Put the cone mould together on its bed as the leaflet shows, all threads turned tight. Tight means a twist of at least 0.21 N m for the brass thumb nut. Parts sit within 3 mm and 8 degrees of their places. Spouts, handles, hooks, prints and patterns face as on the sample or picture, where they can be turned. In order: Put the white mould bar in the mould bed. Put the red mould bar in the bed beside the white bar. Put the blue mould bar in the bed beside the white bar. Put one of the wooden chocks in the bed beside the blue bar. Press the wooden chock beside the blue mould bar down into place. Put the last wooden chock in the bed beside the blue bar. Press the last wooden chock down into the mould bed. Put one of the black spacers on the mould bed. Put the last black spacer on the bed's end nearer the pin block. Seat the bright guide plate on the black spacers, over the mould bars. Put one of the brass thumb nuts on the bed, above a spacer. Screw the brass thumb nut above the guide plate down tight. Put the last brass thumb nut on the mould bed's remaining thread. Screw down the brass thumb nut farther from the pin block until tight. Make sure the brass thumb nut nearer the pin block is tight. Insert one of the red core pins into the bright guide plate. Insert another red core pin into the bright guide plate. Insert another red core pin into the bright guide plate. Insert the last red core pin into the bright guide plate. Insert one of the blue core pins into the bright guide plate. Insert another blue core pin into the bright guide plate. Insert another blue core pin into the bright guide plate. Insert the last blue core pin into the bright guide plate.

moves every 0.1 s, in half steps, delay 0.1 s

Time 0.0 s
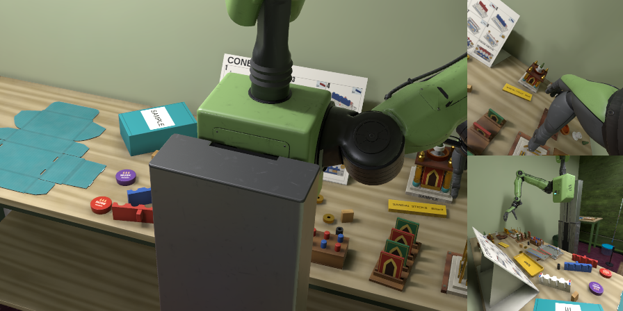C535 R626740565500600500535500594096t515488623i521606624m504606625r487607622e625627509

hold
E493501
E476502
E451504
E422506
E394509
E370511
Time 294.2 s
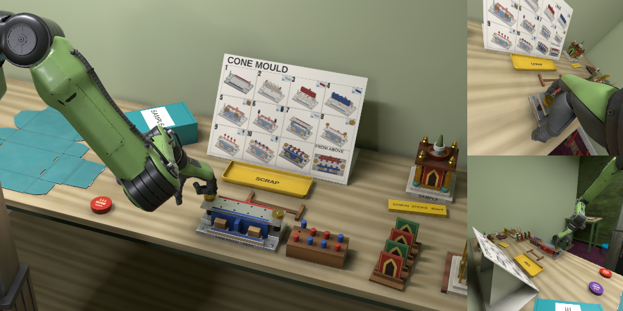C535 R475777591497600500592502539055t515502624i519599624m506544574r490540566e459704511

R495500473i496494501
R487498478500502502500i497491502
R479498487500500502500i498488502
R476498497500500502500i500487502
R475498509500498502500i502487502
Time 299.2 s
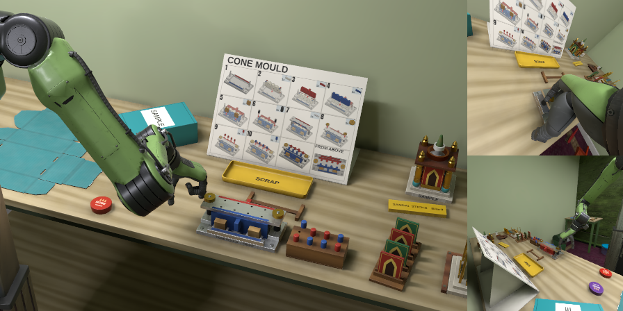C535 R470777592495600498592505540047t515502624i516583626m506544574r490540566e456706510

R524504501501502496500i500509499
R525502491i499510499
R524502483500504498500i499512498
R520502472i498512498
R515502464i495511498
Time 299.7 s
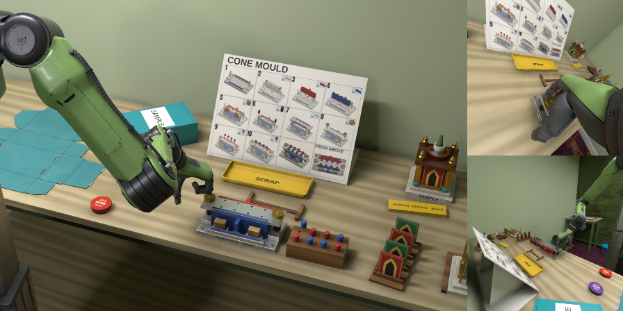C535 R474777592497600500592503540050t515502624i521591626m506544574r490540566e458705511

R505502462i493504498
R494500469i493496500
R482498483498502502500i495492501
R476496497498500502500i497492501
R475498507500498502500i499490502
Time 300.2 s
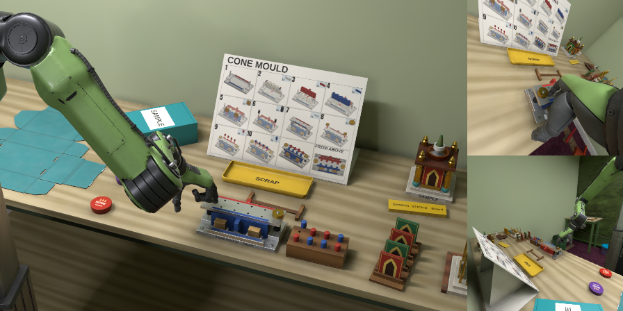C535 R474777585496600499592504538055t515502624i512599624m506544574r490540566e460701507

R478500517500496502500i502491502
R482498528502496502500i503489502
R485498538i504487502
R488500545i504487502
R494500550504492501500i505488502
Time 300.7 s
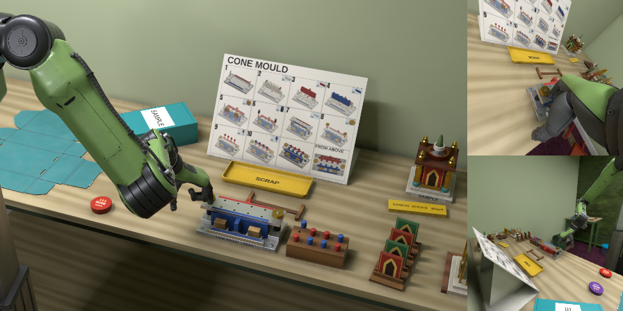C535 R472777586495600497593505536053t515502624i511595624m506544574r490540566e457704508

R487498553506488501500i506489502
R475492553
R471484555i506494501
R473476555i507494501
R491474555510484497500i508494501
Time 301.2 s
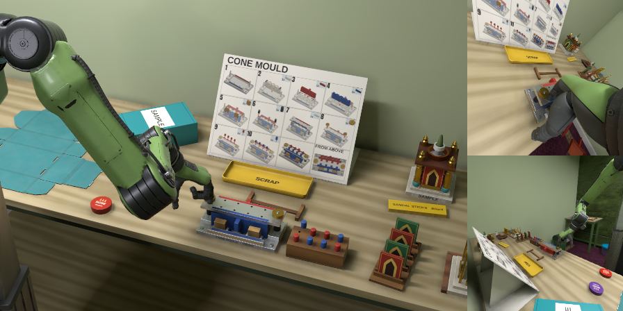C535 R473777587496600495594506533050t515502624i511590625m506544574r490540566e456706511

R517476555511486493500
R537480553513486492500i508498501
R550484551513486490500i508505501
R542496530505490493500i507503500
R526500500i498506499
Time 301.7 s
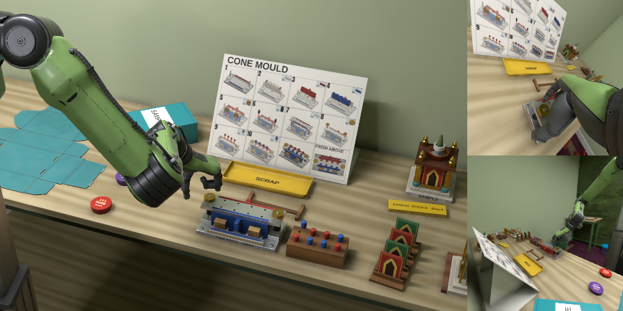C535 R481774595502600500593498536048t515502624i520585626m506544574r490540566e461703514

R510498487502498498500i495505499
R501496490
hold
Ri499501500
hold
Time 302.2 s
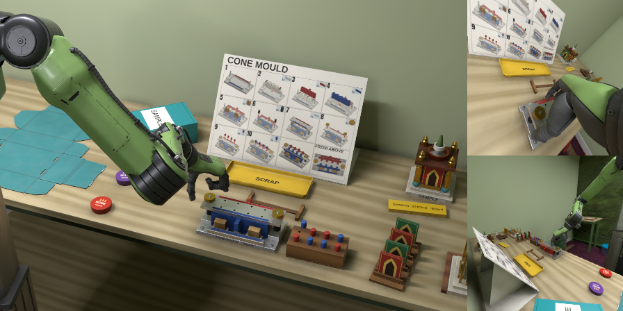C535 R483774593503600501593497537050t515502624i515591625m506544574r490540566e463701513

R500500502
R500500502
hold
hold
hold
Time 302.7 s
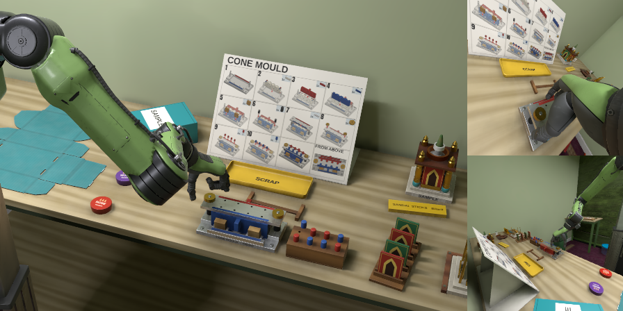C535 R484774594503600501593497536051t515502624i515591625m506544574r490540566e462702514

Rt500498500i502503500m500500507
Rt500493500i504508500m499508528
Rt500489499i506510500m499535546
Rt501489498i506509499m500558541
Rt501492499i504506499m501546523
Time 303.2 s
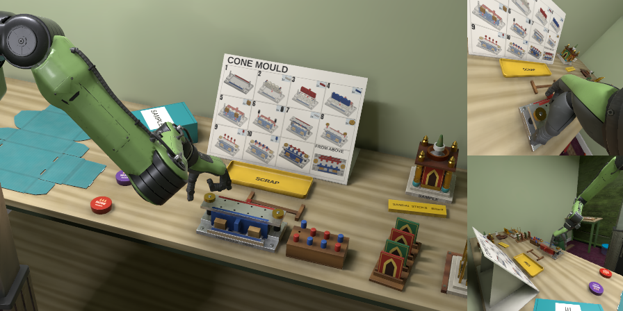C535 R484774594503600501593497537073t515494624i520601625m505562614r490540566e462702514

Ri503504499m501528503
Rm501513499
Rm500508499
hold
hold
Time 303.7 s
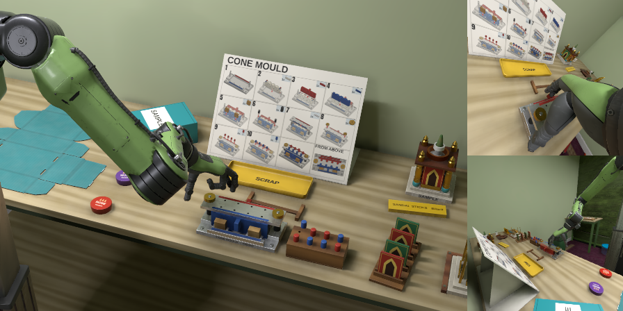C535 R484774594503600501593497537096t516487623i524606624m506606625r490540566e462702514

R498500500500496500500t499511501i500494501m500493500
R498500500500494500500t499517501i500488501m500488500
R500500500500492500500t500515501i500487501m500488500
R500500500500490498500t500513500i500488500m500488500
R500500500500488498500t500514500i500488500m500488500
R498498500500488498500t500513500i500489500m500488500
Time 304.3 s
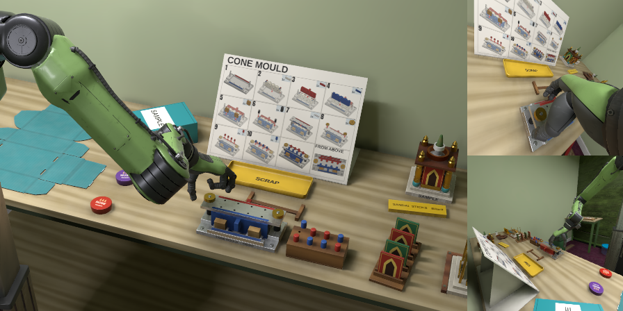C535 R483774594503600501591497542072t515505624i524591626m506592625r490540566e463701513

R498498500500488500500t500512500i500489500m500488500
R498500500500488500500t500503500i500489500m500488500
R498500500500488500500t500502500i500495500m500495500
R500502500500490500500t500502500i500495500m500496500
R500508500500494500500i500498500
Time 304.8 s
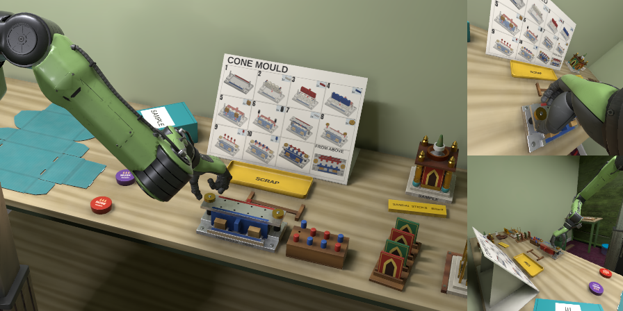C535 R483774594504600502585496552041t515518624i524574626m506574625r490540566e465698511

R500514500500496500500t501508499i499494499m500495499r500500499
R500514502500498502500t500501500i500499500m500499500r500500501
R500512502
R498508500r500500501
Ri500501500
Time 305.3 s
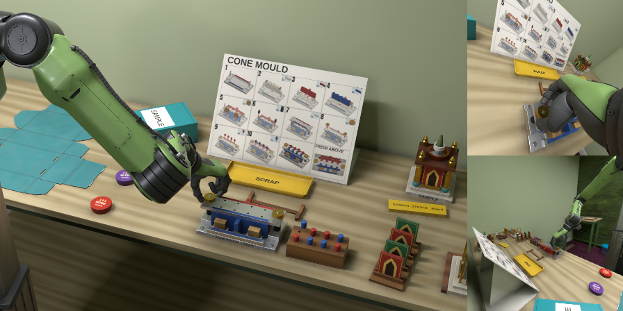C535 R483777594503600502583497555034t515523624i524571625m506572625r490540566e464699511

R500500500
hold
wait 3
R500498498
hold
hold
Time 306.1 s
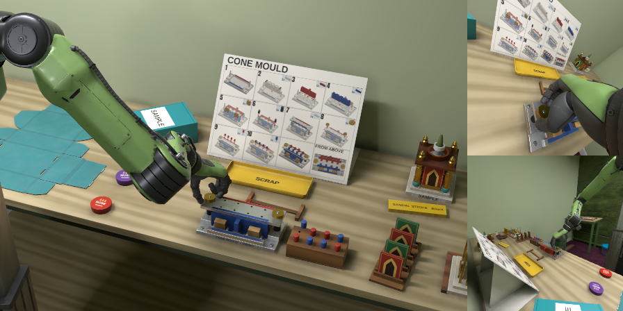C535 R483777594503600502583497555036t515521624i524572625m506572625r490540566e463699511

R498500502
hold
Rt500505500i500495500m500495500
hold
Rt500505500i500495500m500495500
Rt500504500i500495500m500495500
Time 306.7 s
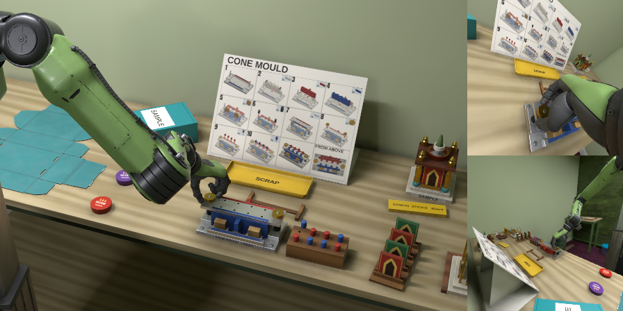C535 R483777594503600502583497555029t515525624i524568626m506569625r490540566e463699511

Rt500504500i500495500m500495500
Rt500499500i500494500m501500500
Rt500501499i500499499m500499499
Rt501513496i499494498m500493497r500500498
Rt502523493i498491497m499489496r500500497
Rt502523493i498490497m499489496r500500497
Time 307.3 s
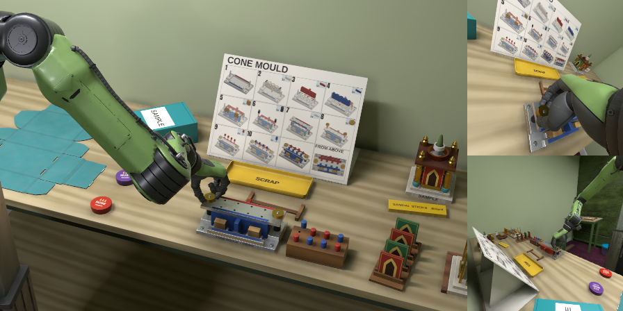C535 R483778594502600502583497555022t515528624i524563625m506565625r490540565e463699511

Rt501521494r500500497
Ri499490497r500500497
Rr500500497
Rr500500497
hold
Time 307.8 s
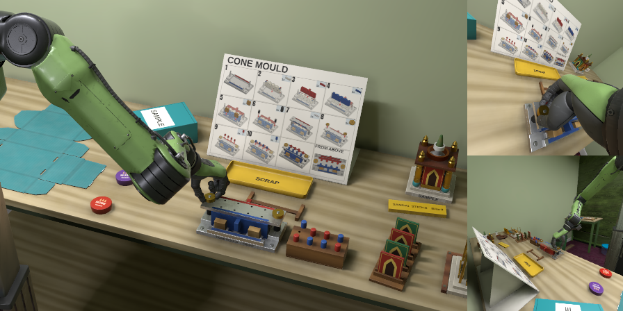C535 R483778594502600502583497555020t515529624i524563625m506565625r490540561e463699511

R500500500500504500500r500501497
R500500500500512500500
R500498500498520502500
R500500500498526502500r500501499
R502500500500532502500t503522493i498490497m500488496r500501499
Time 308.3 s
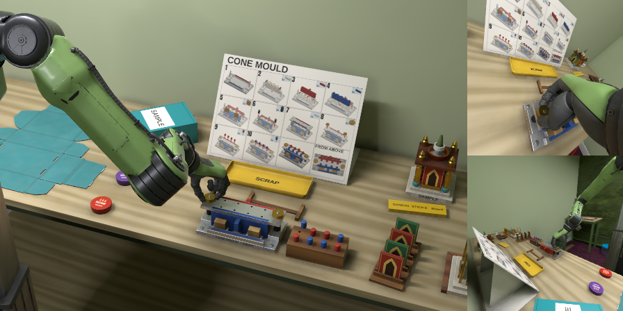C535 R483777594502600501589498546020t514529624i524562625m506565625r490541557e462701512

R502498498500536502500t504525491i498489496m500487495r500501499
R500500498500538502500t505528489i498488496m500485494r500501499
R500500498500536502500t505530488i498487495m499485493
R500500498500534502500
R500500498498530502500
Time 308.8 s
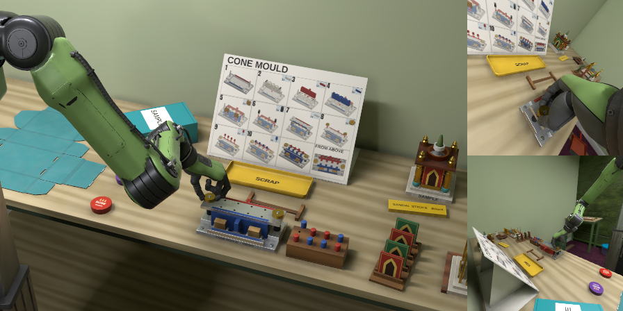C535 R483777594499600501599500515019t514529624i524561625m506565625r490543556e458708517

R498500500498522502500
R498500498500516500500
R498498498500512500500
Rt506529488
hold
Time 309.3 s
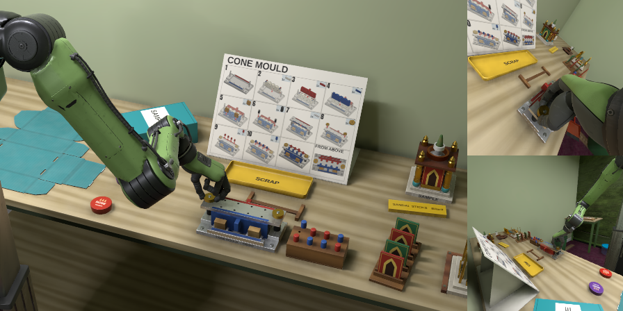C535 R483777594499600500600501498019t514529624i525561625m506565625r490543556e455711522

hold
R498500498500506500500
R498500500500512500500
R498500500500520500500
R498498500500524500500
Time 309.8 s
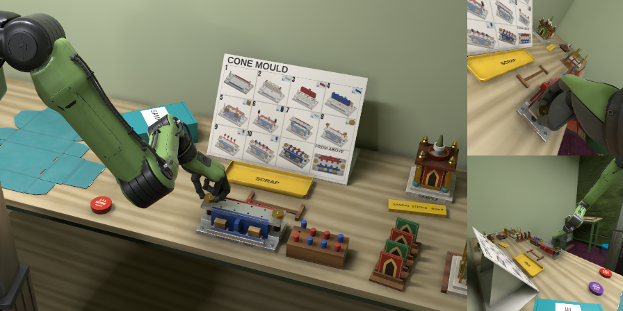C535 R483778594498600500600502491019t515529624i525562625m506565625r490543556e455712523

R498498500500528500500
R498500500500532500500
R498498500500532500500
R498498500498528500500
R498498500498524500500
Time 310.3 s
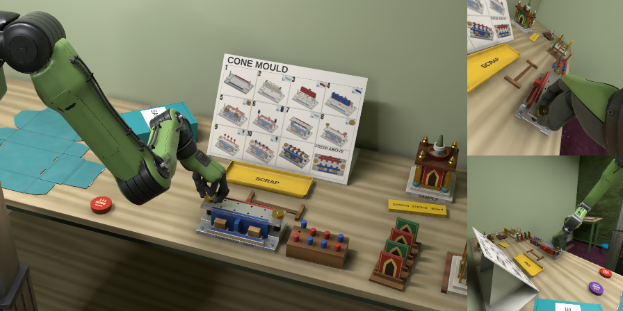C535 R484777594499600501594501465019t515529624i525562625m506565625r490543556e452715529

R496498499500522498500
R496498499500518498500
R496498499500512500500
hold
hold
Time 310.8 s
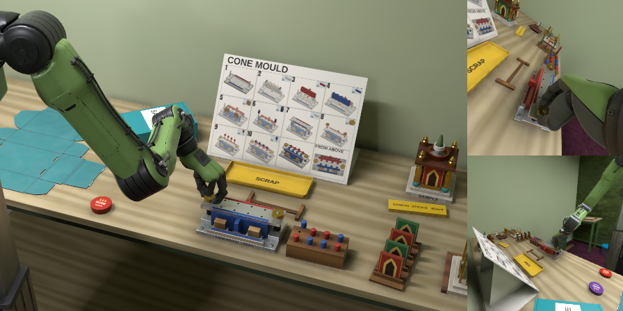C535 R484777594500600500587500450019t515529624i525562625m506565625r490543556e451716534

R498498500500500500500t504522492i497490496m500488495
Rt501508498i499496499m500496499
Rt500499500i500501500m500501500
Rt500498500i501502500m499502500
Rt500497500i500503500m500503500
R498500500t500497500i500504500m500504500
R498500500t500493500i499509500m500507500r500498504
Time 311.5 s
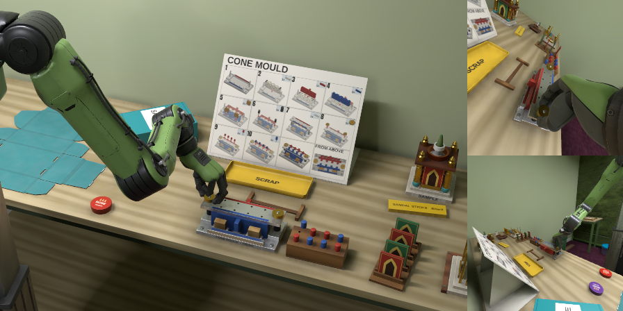C535 R483777594500600500587500450025t515526624i525565625m506568625r490543556e451717534

Rm500504500r500499505
Rt500496500i499505500r500499506
Rr500499506
Rr500499505
hold
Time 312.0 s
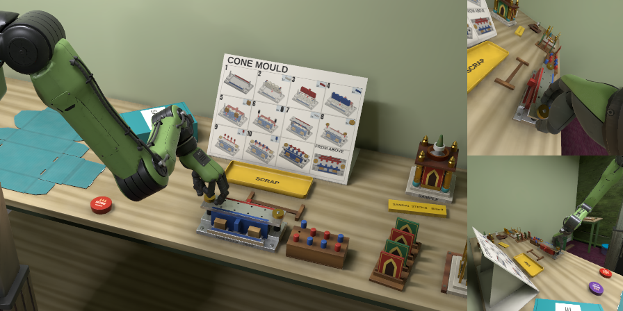C535 R483777594500600500587500450038t514520624i524573625m506573625r490541562e451717534

hold
R500498500500494500500t501503500i500499500m500498500
R500498500500486500500t501511499i500496500m500495499r500500499
R500498500500476500500t501504500i500499500m500498500r500499500
R500498500500470500500t500498500m500501500r500500501
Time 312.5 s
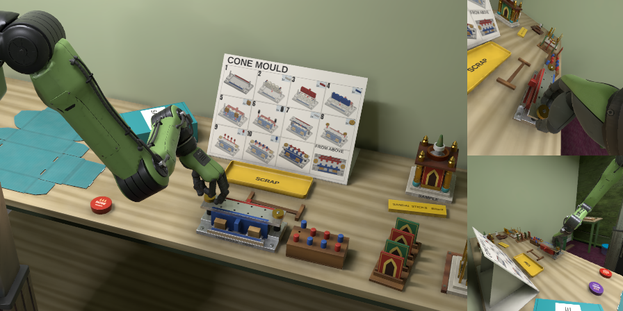C535 R483777594499600500589501455034t515523624i524572625m506571625r490541565e451716533

R498498500502468500500r500500501
R498498500500466500500
R500498500500466500500
R500500500500466498500
R498500500500464498500
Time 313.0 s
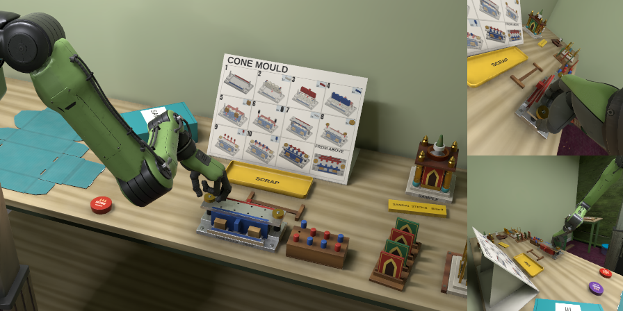C535 R483777594499600500599501483036t515521624i524572625m506572625r490540566e454713525

R498500500500464498500
R498500500500466498500
R498500500502466498500
R498502500502464498500
R500502500500464498500
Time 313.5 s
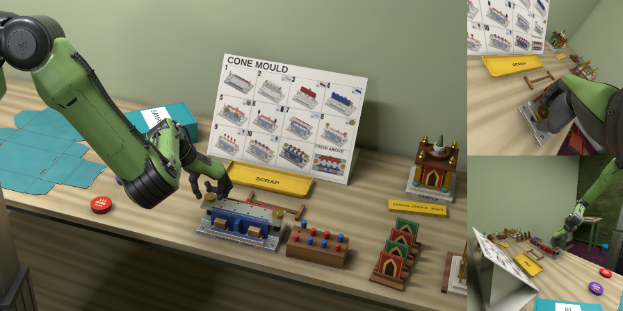C535 R483777594500600500599500517036t515521624i524572625m506572625r490540566e458708518

R500500500500466498500
R498500500500468498500
R498502500500472498500
R500502500502476498500
R500502498502482498500
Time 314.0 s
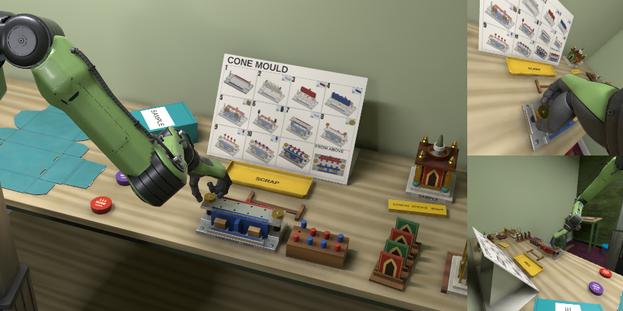C535 R483777594502600501589498546036t515521624i524572625m506572625r490540566e462702513

R498502498500488500500
R498502500500494500500
R500500500500498500500
hold
hold
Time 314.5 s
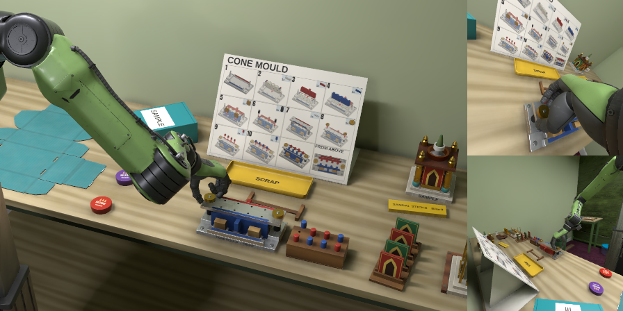C535 R483777594503600502583497555036t515521624i524572625m506572625r490540566e463699511

Rt500504500i500497500m500496500
Ri500496500m500495500
Rt500504500i500496500
Rt500503500i500496500m500495500
Rt500503500i500496500m500495500
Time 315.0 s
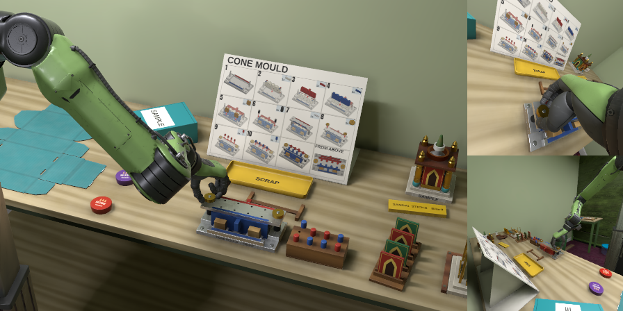C535 R483777594503600502583497555028t515525624i524568625m506567625r490540566e464699511

Ri500496500
Rt500498500i500496500m500501500
Rt500505499i500498499m500497498
Rt502518495i499493497m500491496r500500497
Rt502522494i498490497m500489496
Rr500500497
Rr500500497
Ri499490497m500489496
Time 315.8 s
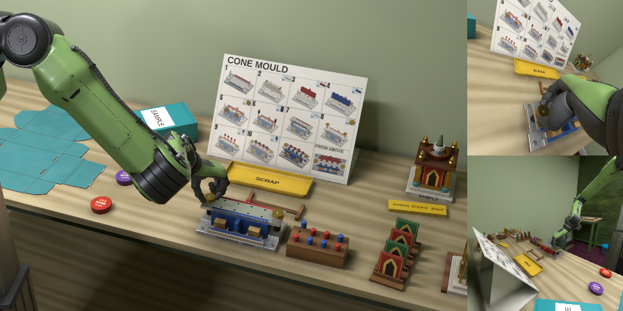C535 R483777594503600502583497555022t515528624i524564625m506564625r490540563e463699511

Rt503521494i499489497r500500497
hold
Rt503522492i498489496r500501497
R500500502500508500500t503523492m499488495
R500500502500516502500i498488496r500501498
R500500502500524502500t504524492r500501498
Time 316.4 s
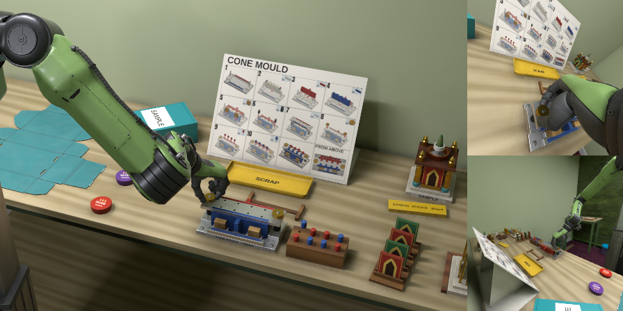C535 R483777594502600501585497553021t514528624i524564625m506564625r490541558e463700511

R500500502500530502500t505527490i498487496m499486494
R500500502498534502500t506529489r500501499
R500500500498536502500
R500500498500538502500m500485493
R500500498500536502500
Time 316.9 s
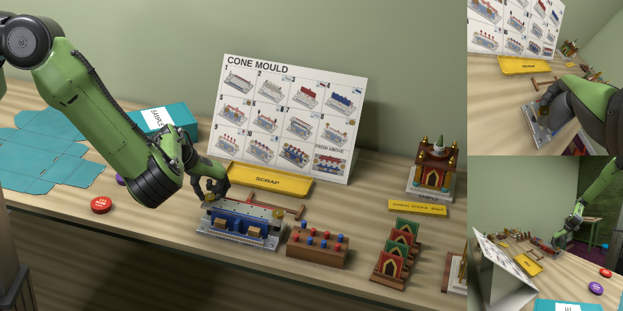C535 R483777594500600500596500528019t514529624i524561624m505565625r490543556e459706516

R500500498500532502500
R500500498500526502500
R498500498500520500500
R498500498500514500500
R498500498498508500500
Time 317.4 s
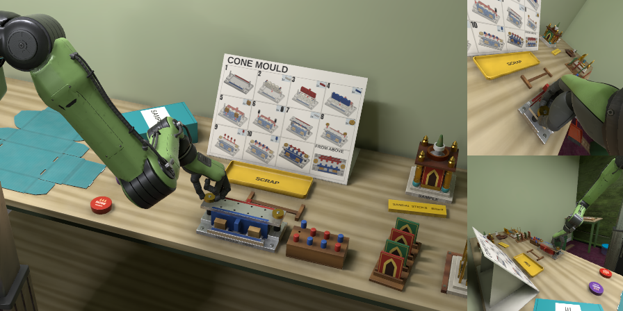C535 R483777594499600501600501502019t514529624i524561624m507565625r490543556e456710521

hold
hold
R499500496500506500500
R499500496500514500500
R498500498500520500500
